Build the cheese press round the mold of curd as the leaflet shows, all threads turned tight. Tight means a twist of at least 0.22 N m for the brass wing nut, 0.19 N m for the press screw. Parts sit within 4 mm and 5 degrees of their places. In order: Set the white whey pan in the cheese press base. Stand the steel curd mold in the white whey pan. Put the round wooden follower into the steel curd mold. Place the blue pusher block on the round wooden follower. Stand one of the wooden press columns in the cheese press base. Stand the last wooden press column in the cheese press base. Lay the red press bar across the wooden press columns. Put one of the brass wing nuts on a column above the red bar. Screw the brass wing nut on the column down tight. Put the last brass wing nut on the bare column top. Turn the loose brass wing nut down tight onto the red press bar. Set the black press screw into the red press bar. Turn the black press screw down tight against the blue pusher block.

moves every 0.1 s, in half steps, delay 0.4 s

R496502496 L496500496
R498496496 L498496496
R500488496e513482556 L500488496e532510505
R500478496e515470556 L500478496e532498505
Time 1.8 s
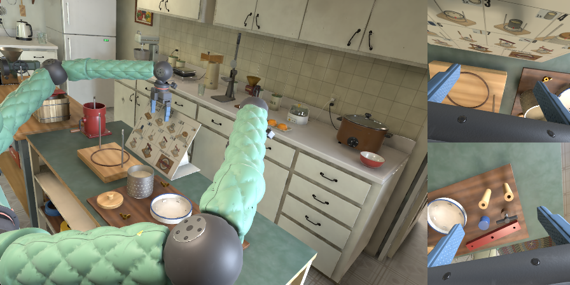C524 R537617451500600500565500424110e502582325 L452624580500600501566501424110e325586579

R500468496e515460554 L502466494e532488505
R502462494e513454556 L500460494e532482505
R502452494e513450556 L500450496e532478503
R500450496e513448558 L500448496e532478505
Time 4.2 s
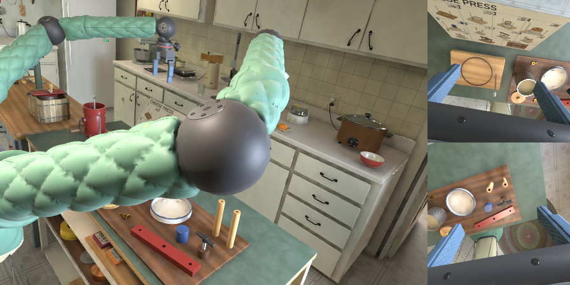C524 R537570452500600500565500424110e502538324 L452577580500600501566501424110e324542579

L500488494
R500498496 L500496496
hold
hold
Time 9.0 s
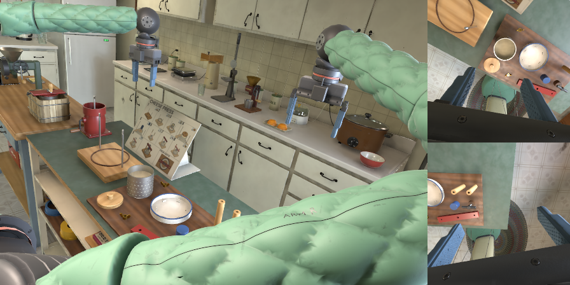C524 R574562429500600500587500451110e575530304 L444573521499600501589501455059e323534485

R569500461e504510496 L519596456500480500500
R559500465 L521598454498480498500
R545498471 L521596454498480498500e534526515
R530498479 L519598456500478500500e540524515
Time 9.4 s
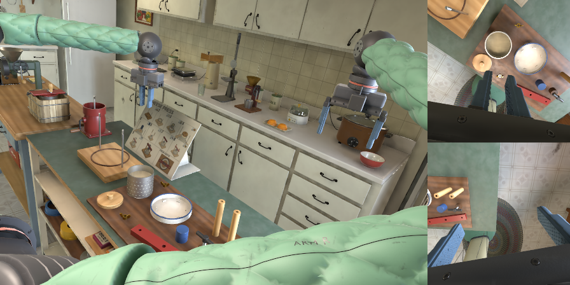C524 R593562418500600500587500451110e578535295 L449592511500600501594501467021e323539487

R518500486 L519596456500478500500e542526515
R508500492 L519600456500480498500e542530515
L519598458500480498500e544532515
L517600458500480500500e548536517
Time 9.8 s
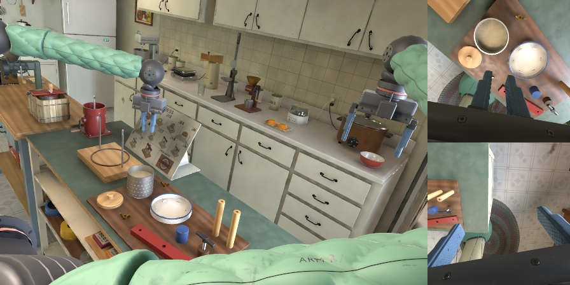C524 R606562411500600500587500451110e579539291 L454613502500600500598500482021e327544490

L517600460500480500500e550540517
R496500498 L515600462500482498500e548538513
L515600464500482498500
L513596470500484498500
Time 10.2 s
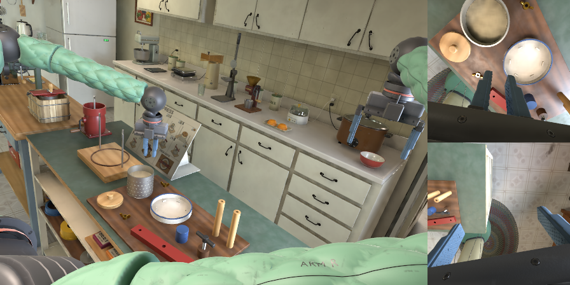C524 R608562410500600500587500451110e579540290 L459634492500600500600500497021e334549492

L510590476500486500500
L504576484500490500500e534538509
L502560490500494498500e530526505
L500544492500496498500
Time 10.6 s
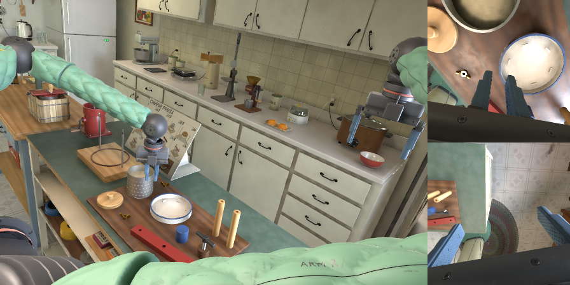C524 R608562410500600500587500451110e579540290 L463655485500600500599500511021e342557495

L498526496500496500500
L498514498
L498506500
hold
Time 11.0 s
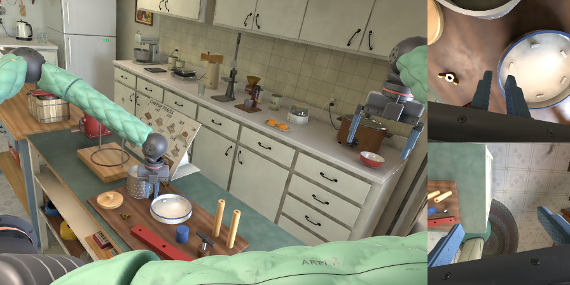C524 R608562410500600500587500451110e579539290 L464670482500600500598500517021e348565497

hold
hold
hold
L496500498
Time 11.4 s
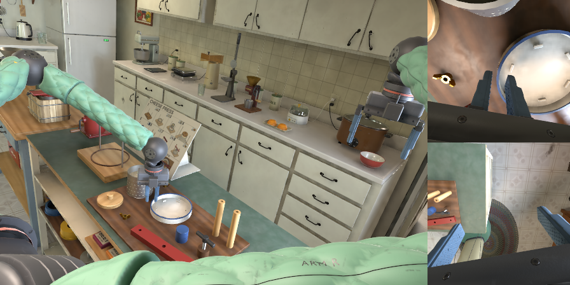C524 R608562410500600500587500451110e579539289 L464673481500600500598500519021e350567497

R494498498 L494500498
hold
R494500498
hold
R496500498
L498508500
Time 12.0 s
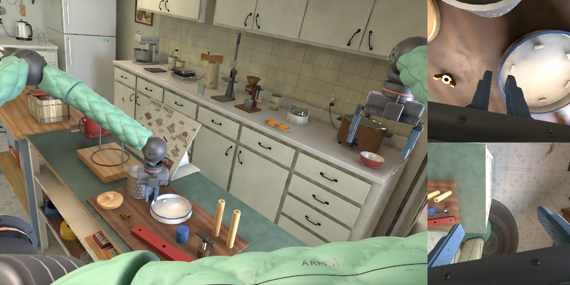C524 R608562410500600500587500451110e579539289 L464673481500600500598500519021e349567497

L498520500
L500532500
L500538500
L500536500
L498530498e516514502
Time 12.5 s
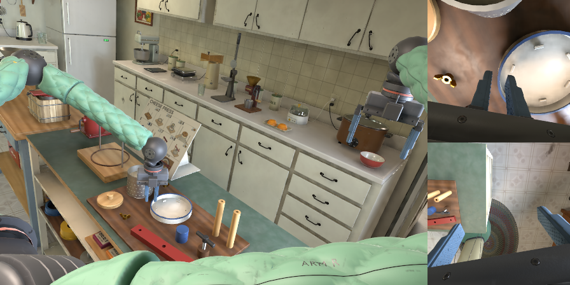C524 R607562410500600500587500451110e579539289 L464673481500600500598500519021e349567497

L498518498
hold
hold
hold
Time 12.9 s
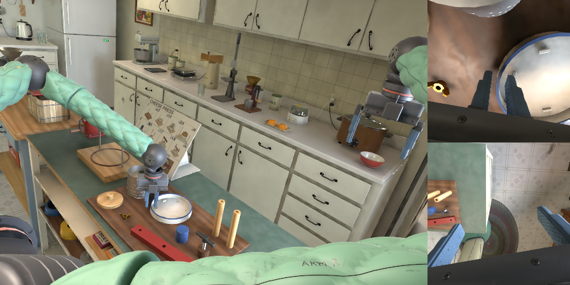C524 R607562410500600500587500451110e579539289 L464680482500600500598500519021e351572498

hold
L498504500500500500479
hold
hold
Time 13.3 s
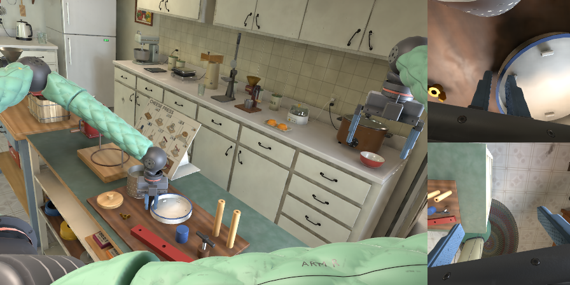C524 R607562410500600500587500451110e579539289 L464682482500600500598500519021e352572498

hold
hold
hold
L498494498
L498480498
